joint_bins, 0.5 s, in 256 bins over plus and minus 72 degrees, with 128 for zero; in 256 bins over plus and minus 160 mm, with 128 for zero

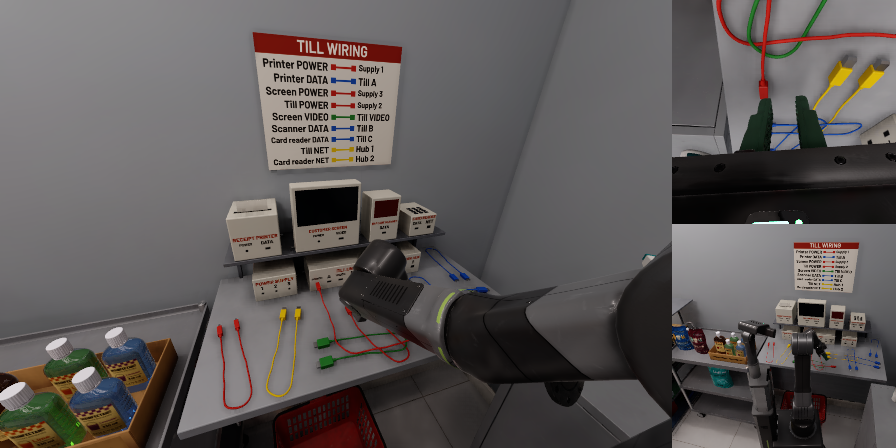R joints -88 11 106 -33 64 100, 239 349 992, 50 2 -87, -4 100 0, 22. Torso joints 350. Base. Head 60 24. Camera -124 81 1426, 46 79 -41, 86 -51 0

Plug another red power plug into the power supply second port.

133 127 131 128 127 132 50 128 128 128 128 128 128
